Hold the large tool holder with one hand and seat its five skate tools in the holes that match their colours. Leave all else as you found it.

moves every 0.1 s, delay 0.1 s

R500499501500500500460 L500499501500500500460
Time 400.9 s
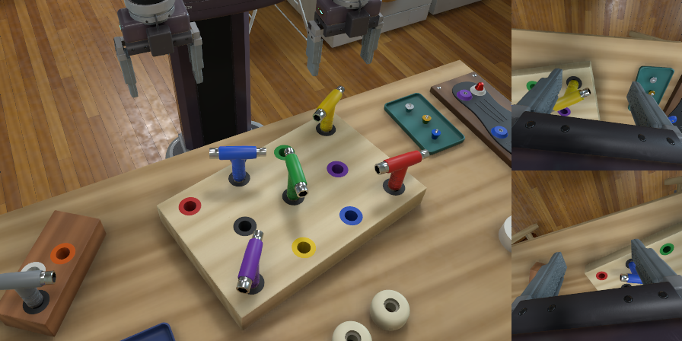C550 R461627404500600501594499533094e442536462 L533636429499600500595500533094e526541486

R504500501500502498460 L501499499498502500460
R510500502501505496461 L503498495496504500460
R517501503502509493500 L505497490493507500470
R525502503503512490500 L508497485489511500500
R530503503503514488500 L509497482487513500500
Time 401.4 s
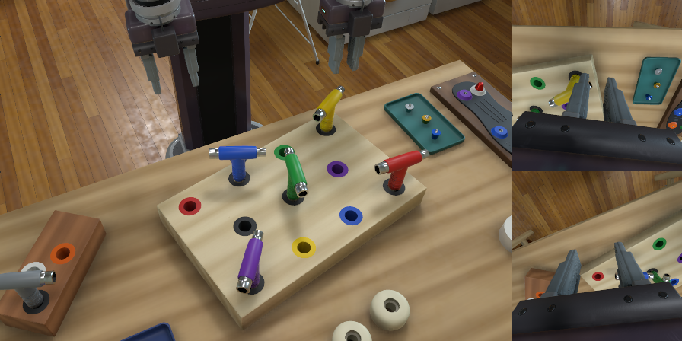C550 R466628405508600503597492524050e443537461 L534635426499600493597503525024e526541486

R533503504503515487500 L510496480487513501500
R534503504503516486500 L510497479487513501500
R536503504503516486500 L510498479487513500500
R537503504503515486500 L509500478487513500500
R539503504503515487500 L510503477487513500500
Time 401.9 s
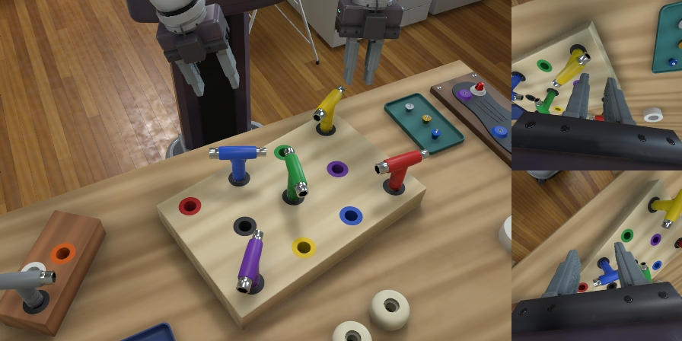C550 R484630406530595503595470496050e445538460 L539635415494596472600506500024e530541487

R541503503503515487500 L510507476486514501500
R544504503503515486500 L510511476486513501500
R548505504503516486500 L508517478487513500500
R552506504503516486500 L505523480487513500500
R548508503502513488500 L503526484487512500500
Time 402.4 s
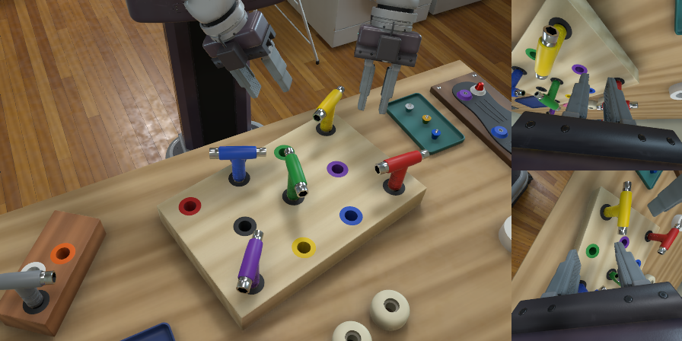C550 R507633408551586498581451469050e450541459 L544641402484587453597504475024e536548482

R540509502502510490500 L501526489489510500500
R529509502501508493500 L500522494492507500500
R518508500500505495500 L498516497495504501500
R508507501 L497509499497503501500
R502502500500501498500
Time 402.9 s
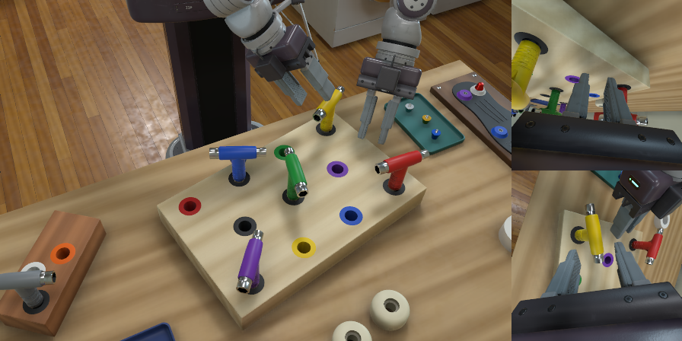C550 R523638408560579492569443456050e458546457 L545652397476579444592501462024e540559477

R500499501 L499500500
hold
hold
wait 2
R499498501 L498498502
hold
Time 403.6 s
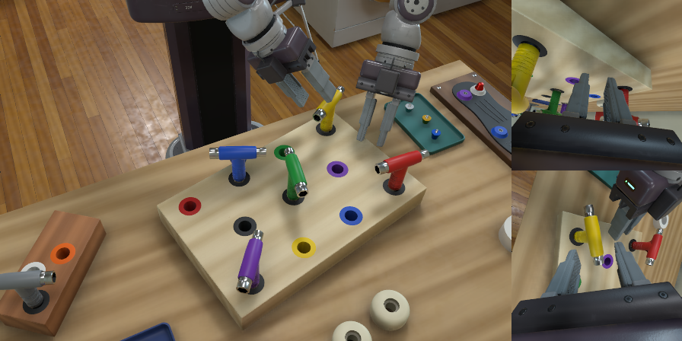C550 R523639408561579491568442456050e458547456 L545653397476579443592500461024e541561477

hold
hold
R501501500 L500500500
R505510497 L500506499
R508518493 L501511498499501500500
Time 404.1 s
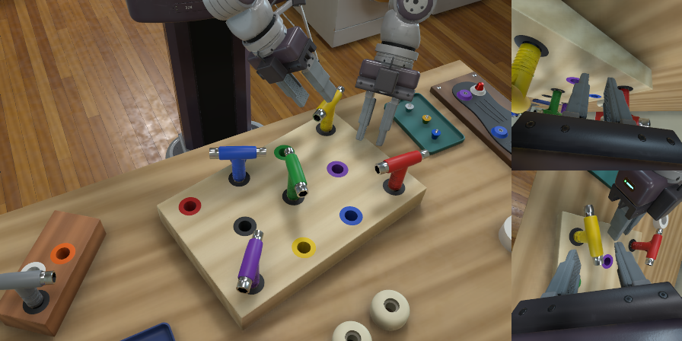C550 R524639408561579491568442456050e458547456 L545653397476579443592500461024e541560477

R508518492 L500511498
R506512494499500500500 L500506499
R502505498 L499503501
hold
hold
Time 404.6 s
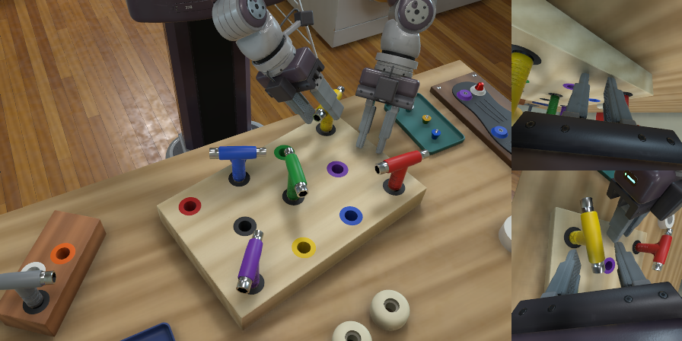C550 R527646405561579491569442456050e462552452 L545656396475578443592500460024e541564476

R500500500500500500460
R500500500500500500460
R500499501500500500460
R499499501500500500479
hold
hold
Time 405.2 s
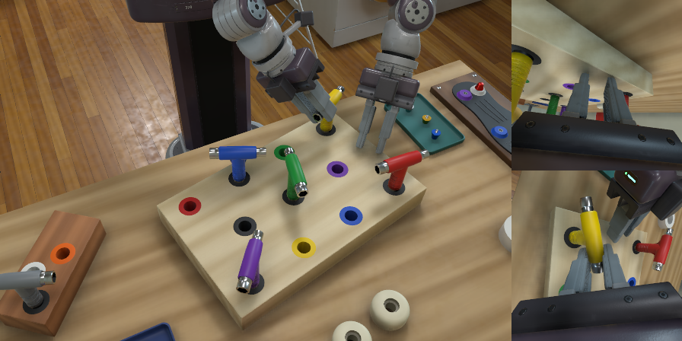C550 R527646405561579491569442456021e462553452 L545656396475578443592500460024e541564476

hold
R500490500
R500481500
R499471501
R499465501
R498460500500503500500
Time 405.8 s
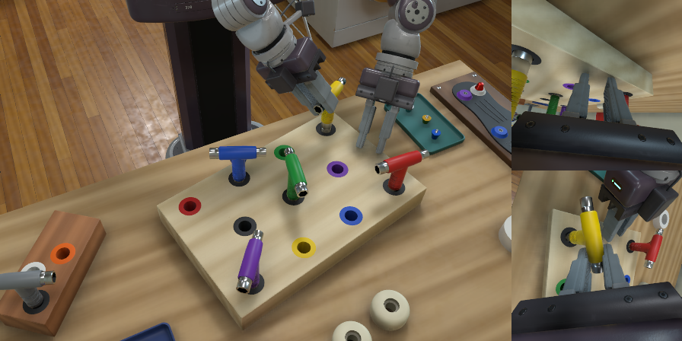C550 R527639405561579491569442456021e461549454 L545656396475578443592500460024e541564476

R497458497500506500500
R496455491500508500500
R494455483500509500500
R491464470500510499500
R488476459500511499500
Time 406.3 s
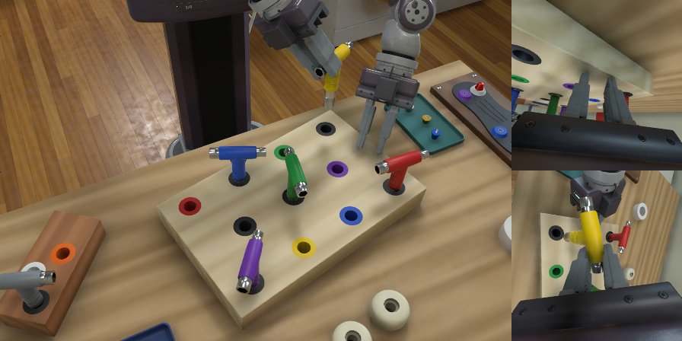C550 R525618401559579485564442449021e456540461 L545656396475578443592500460024e542564476

R486488452500512500500
R485495450499513500500
R485499449499514499500
R486499449499514499500
R486498449499513499500
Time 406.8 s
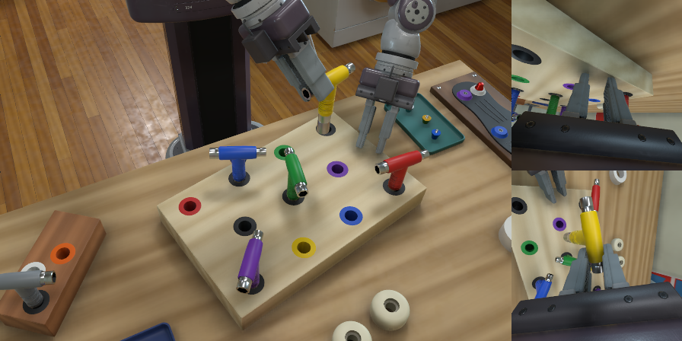C550 R519612377555579473551443436021e455546451 L545656396475578443592500460024e541564476

R485500449499513500500
R486506451499513500500
R487515455499513499500
R491529466499512499500
R493539478499510499500
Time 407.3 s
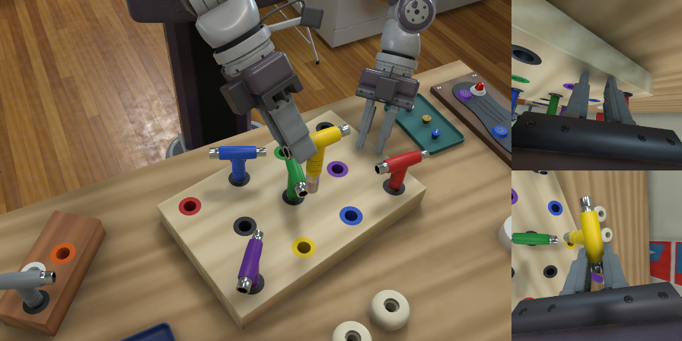C550 R512615351547579462536443426021e457561437 L545656396475578443592500460024e541564476

R496540489499508500500
R498533496499506500500
R500523500499504500500
R500516502
R500508502500501500500
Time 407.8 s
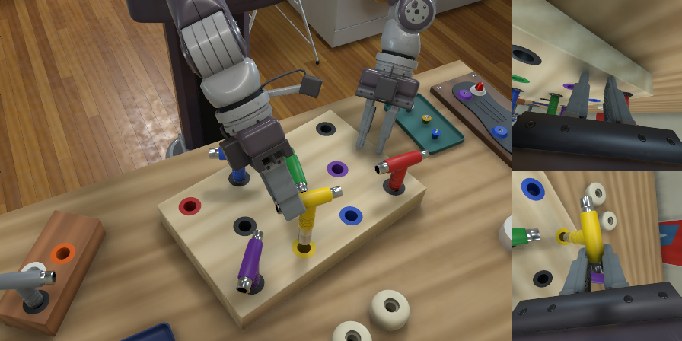C550 R510632344542579455525442422021e459570432 L545656396475578443592500460024e541564476

hold
hold
hold
R500502501
R500506501
R500509501
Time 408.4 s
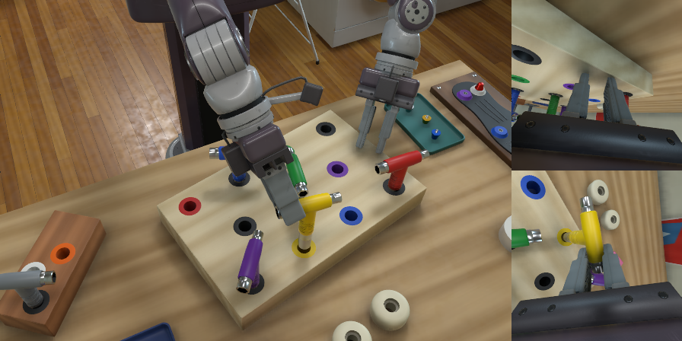C550 R510635344541579454524442422021e459571432 L545656396475578443592500460024e541564476

R499509501
R499506501
hold
hold
hold
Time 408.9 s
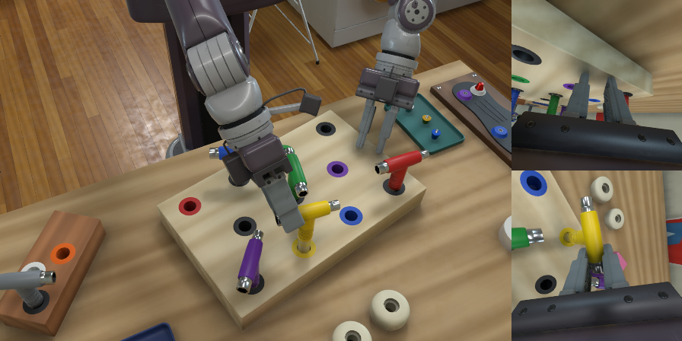C550 R510639344541579454524442422021e459572432 L545656396475578443592500460024e541564476

R500504501
R500510501
R500515501
R500515501
R499510501
R499505501500500500529
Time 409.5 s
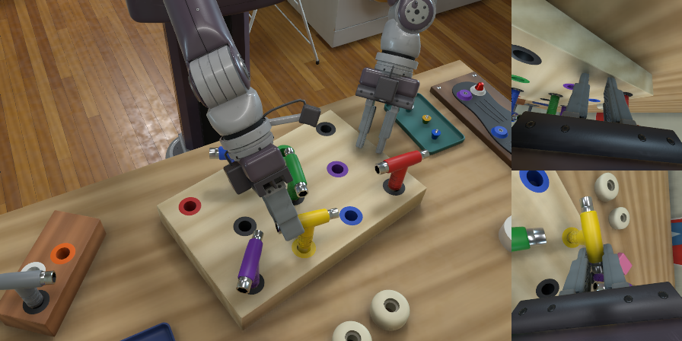C550 R510645344541579454524442422021e460575431 L545656396475578443592500460024e541564476

hold
R500500501
hold
hold
hold
R498491506
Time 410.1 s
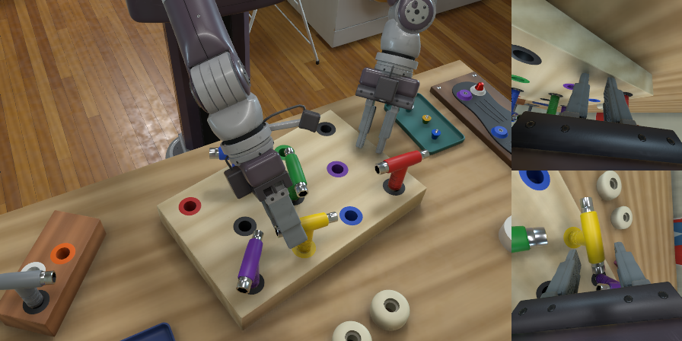C550 R510646344541579454524442422050e460576431 L545656396475578443592500460024e541564476

R497481513
R499470520
R504465524501499500500
R517470528501498500500
R529481530501498500500
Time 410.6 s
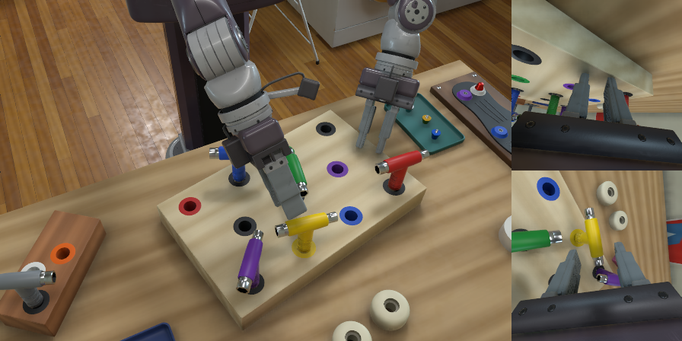C550 R510636351541579454524442422050e459564437 L545656396475578443592500460024e542564476

R537491531500497500500
R540496531500497500500
R540499530500497500500
R541500530
R541502529500498500500
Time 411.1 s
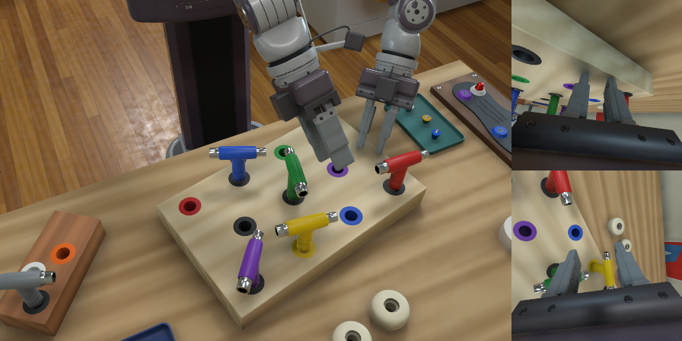C550 R528631367543579456528442423050e466558445 L545656396475578443592500460024e541564476

R539505527500497500500
R532512520
R523517511
R513516504500499499500
R505512500
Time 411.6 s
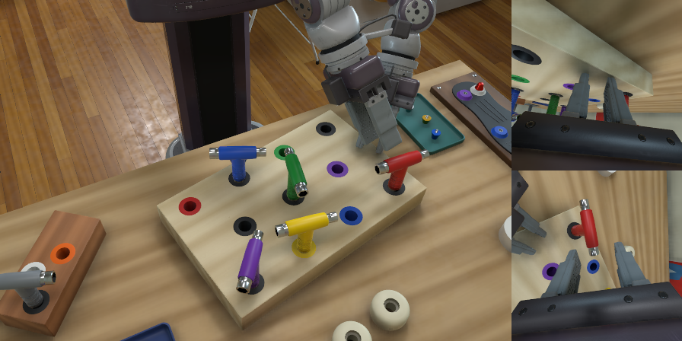C550 R546635378544579457530442424050e476562450 L545656396475578443592500460024e541564476

R501506499
hold
hold
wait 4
R498500500
hold
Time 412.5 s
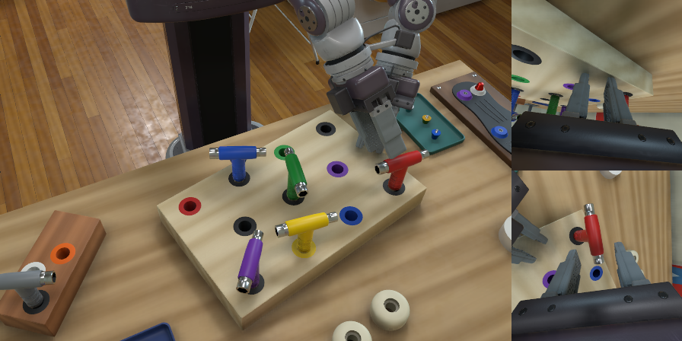C550 R548639378545579458531442424050e478565449 L545656396475578443592500460024e541564476

hold
hold
R502508494
R504517489
R503518489
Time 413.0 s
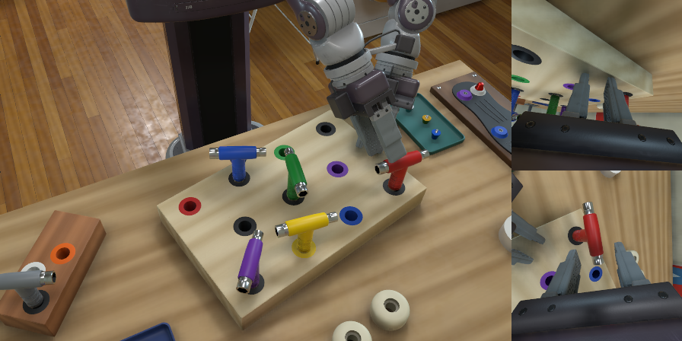C550 R548642377545579458531442424050e478566448 L545656396475578443592500460024e541564476

R502511492
R501505496500499500500
hold
hold
R499499501500500499460
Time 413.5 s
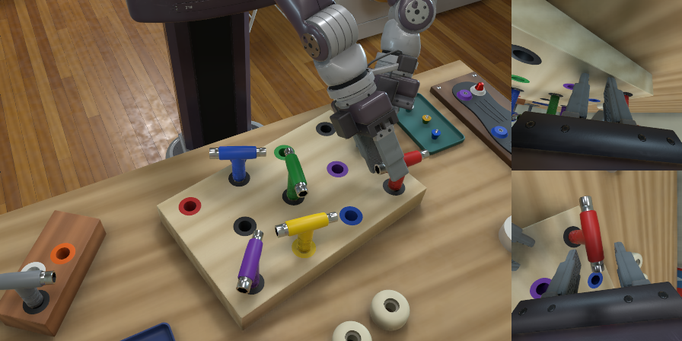C550 R549646373545579459532443424050e480573445 L545656396475578443592500460024e541564476

R499499501500500500460
R499499501500500500460
R500499501500500500490
R500499501500500500490
R500499500500500500490
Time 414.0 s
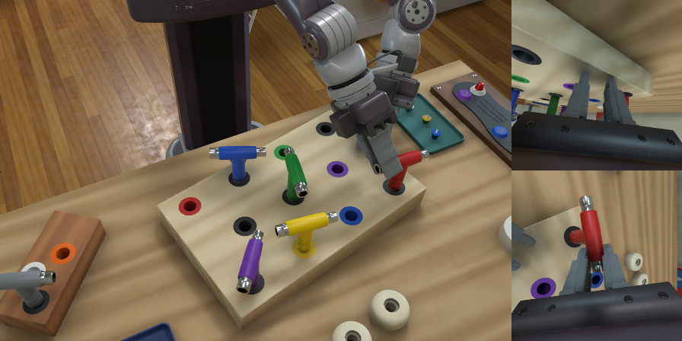C550 R549646374545579459531443424021e479573445 L545656396475578443592500460024e541564476

hold
R499499501
R499499501
hold
hold
R499490500
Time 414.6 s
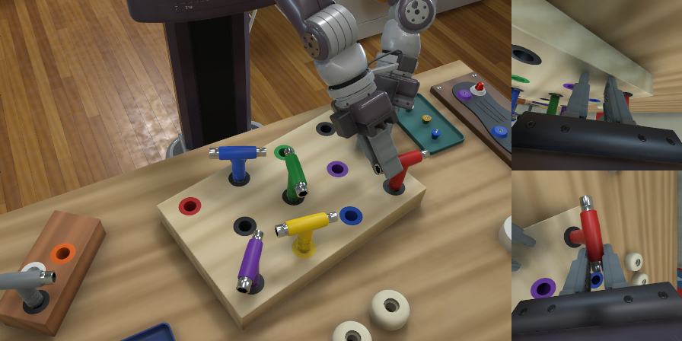C550 R549646374545579459531443424021e480573445 L545656396475578443592500460024e541564476

R499481500
R499471501
R499465501
R498460501
R495457500
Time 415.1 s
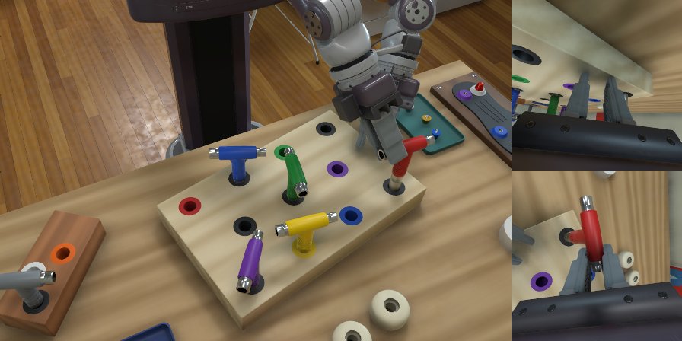C550 R549636374545579459532443424021e478568446 L545656396475578443592500460024e541564476

R488455499
R480455498
R468464497
R456477496500501500500
R450489495
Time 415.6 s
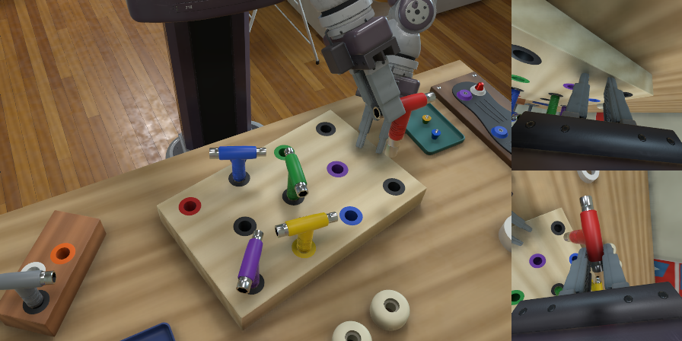C550 R541614373545579458532442425021e471557449 L545656396475578443592500460024e541564476

R447496495
R446500495
R446500494
R446501495
R446500495
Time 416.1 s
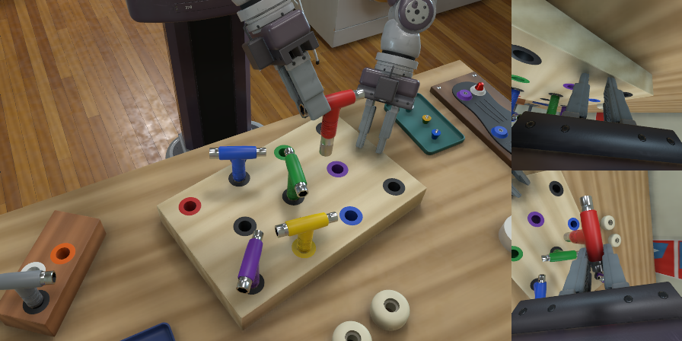C550 R515612369545579458531442425021e456546452 L545656396475578443592500460024e542564476

R446500495
R446500495
R446500495
R446502495
R448508495
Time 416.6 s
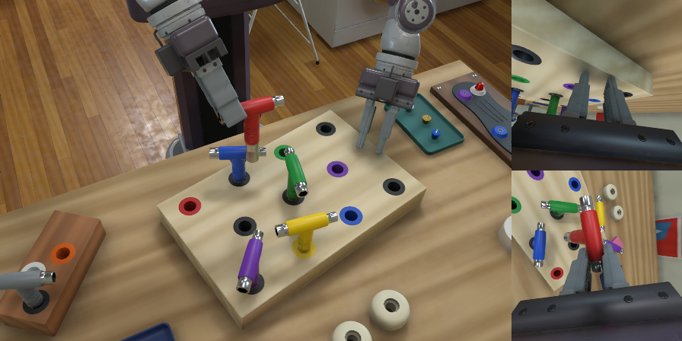C550 R488612366545579458531442425021e443542453 L545656396475578443592500460024e542564476

R452516495
R462530496
R474540498
R486540500
R493533501
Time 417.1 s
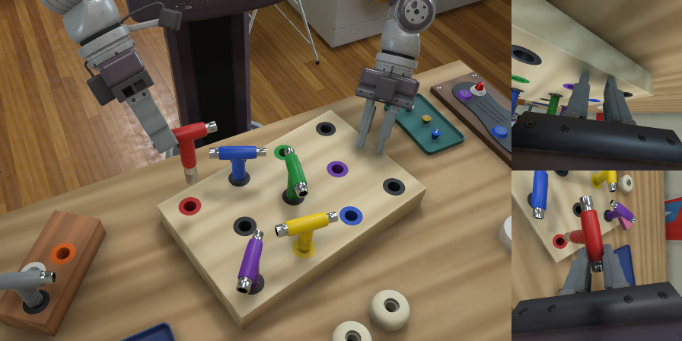C550 R467623363545579458531442425021e435545449 L545656396475578443592500460024e542564476

R497523501
R498515501
R499507501
hold
hold
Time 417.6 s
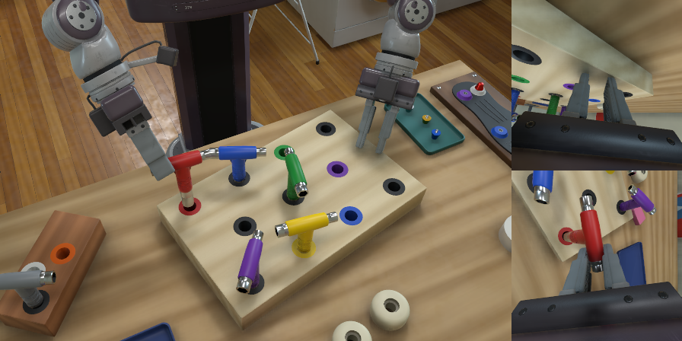C550 R465635363545579458531442424021e434550445 L545656396475578443592500460024e541564476

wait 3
R501499501
hold
R501499501
hold
hold
R500501500
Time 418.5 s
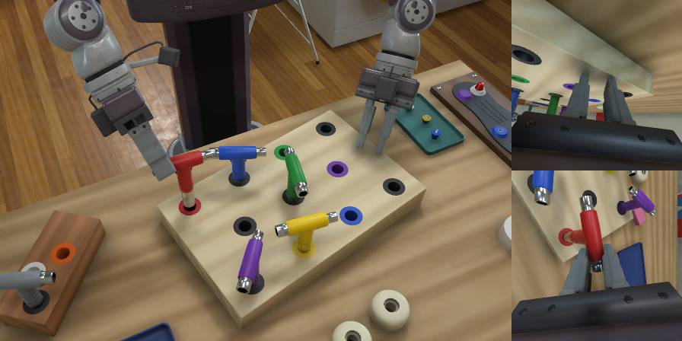C550 R465635363545579458531442424021e434550445 L545656396475578443592500460024e542564476

R500503499501500499500
R499507500
R499508501
R500505501
R500501501
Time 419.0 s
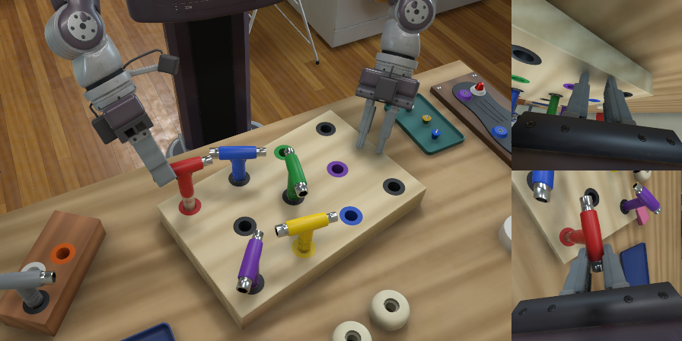C550 R465638363545579459530443424021e434551443 L545656396475578443592500460024e542564476

hold
hold
R500506501
R500512501
R500516501
R500514501
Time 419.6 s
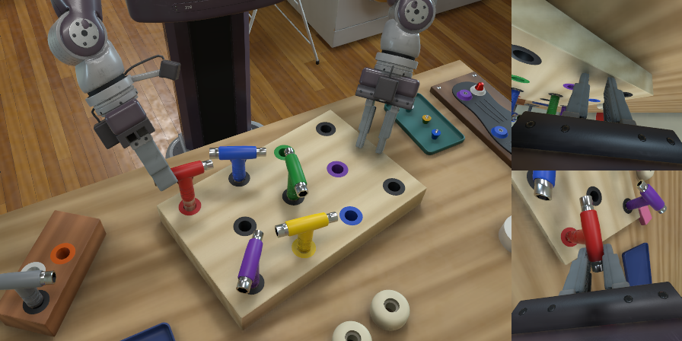C550 R465641363545579459530443424021e434553442 L545656396475578443592500460024e542564476

R500510501
R500505500499500500529
hold
hold
hold
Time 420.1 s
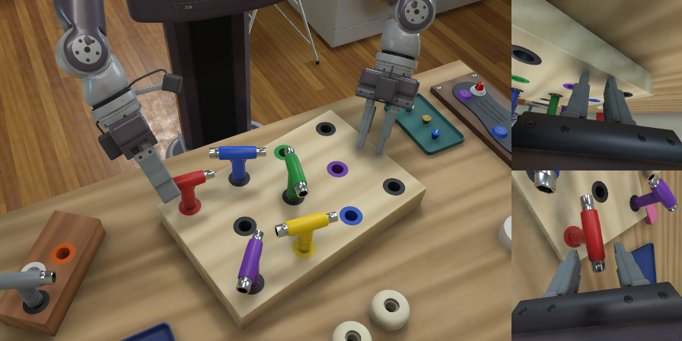C550 R465646363545579458530442424050e434556441 L545656396475578443592500460024e542564476

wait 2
R498490507
R495479514
R494465518499498504500
R494456520497496508500
R498451523496494512500
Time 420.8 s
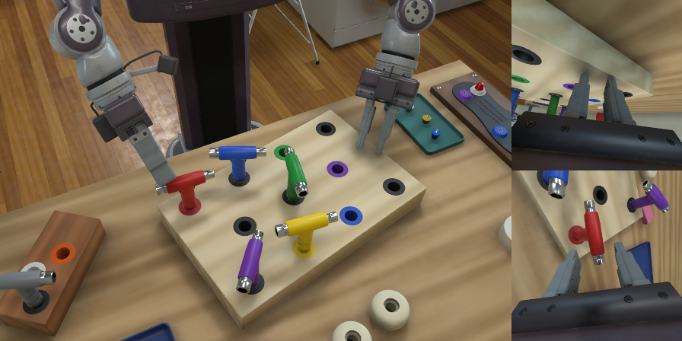C550 R463638367544579458532442425050e434550446 L545656396475578443592500460024e542564476

R503452525495493515500
R511460528495492517500
R519471531495492517500
R527485532495492517500
R532497532494492517500
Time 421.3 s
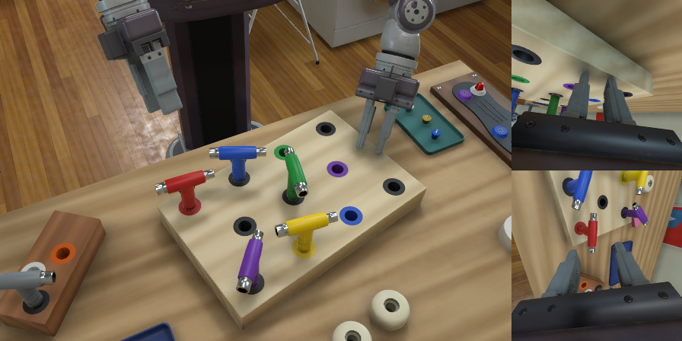C550 R466617381529584454555446436050e437534466 L545656396475578443592500460024e542564476

R534503531494492516500
R534503531495491516500
R533503531495492516500
R531506529494492516500
R529514521494492516500
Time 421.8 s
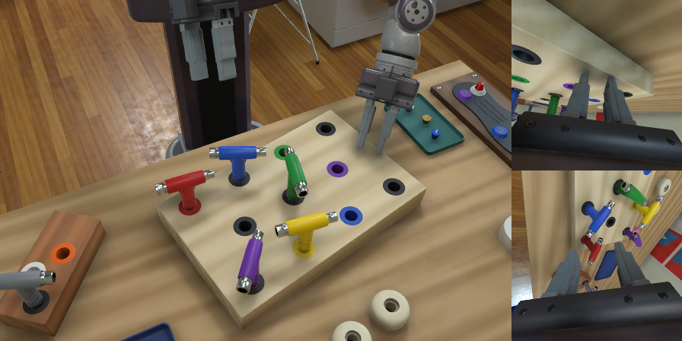C550 R483618397510585448577461450050e445532477 L545656396475578443592500460024e542564475

R525525512494492516500
R516536498494492516500
R508542487494492516500
R500545479494492516500
R496544476494492515500
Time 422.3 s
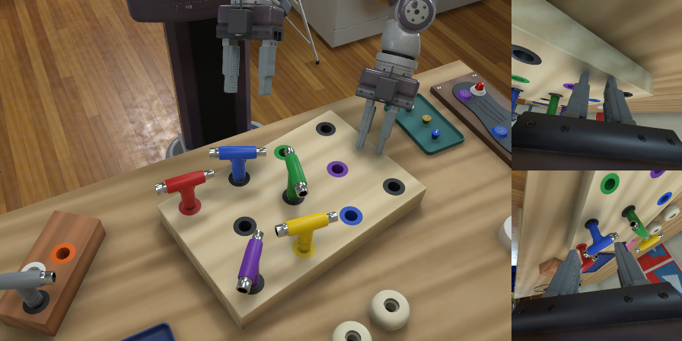C550 R494632400493579439592482466050e459541472 L545656396475578443592500460024e541564476

R495538477495494512500
R495530481496495509500
R495520486497497506500
R496513491498498503500
R497506496
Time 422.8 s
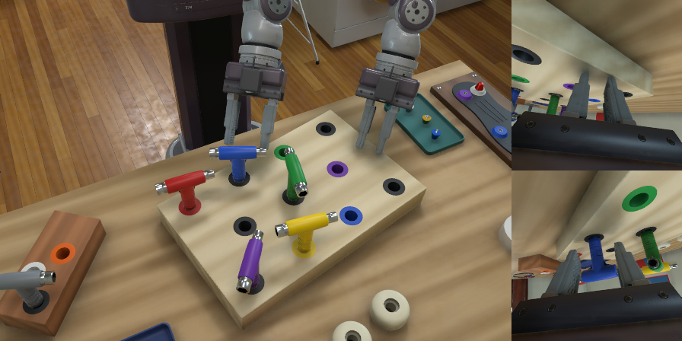C550 R492650390484571432597499476050e469556461 L545656396475578443592500460024e541564476

hold
R499499500500500500500
R499500500
R498501499
R496504491500500501500
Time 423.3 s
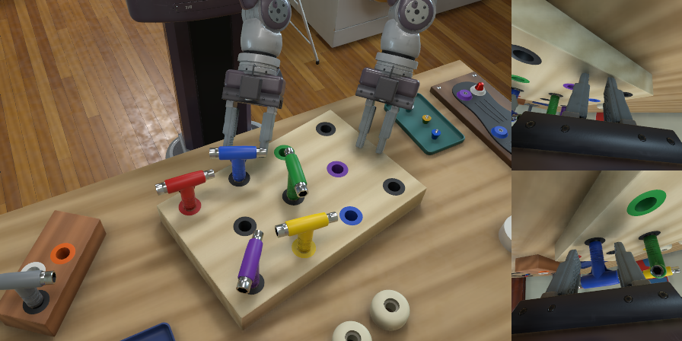C550 R492652388484571431597500477050e470557460 L545656396475578443592500460024e542564476

R494507484
R494507484
R495504489500499500500
R497502495
hold
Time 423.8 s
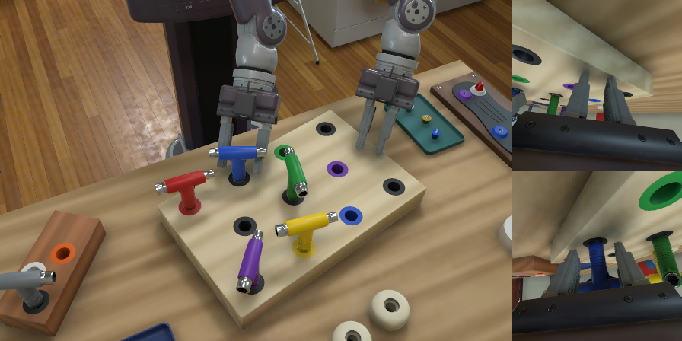C550 R489655382484571431598501478050e470560455 L545656396475578443592500460024e542564476

R499499500500500500500
R499499500500500500460
R499499500500500500460
R500499501500500500464
hold
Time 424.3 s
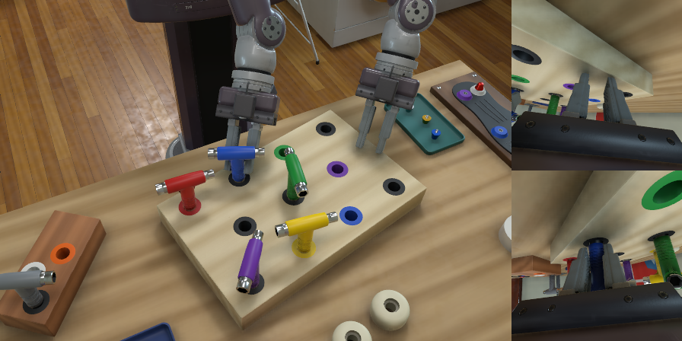C550 R489655382484571431598501478022e469561455 L545656396475578443592500460024e542564476

hold
hold
R500491501
R500481501
R499471501
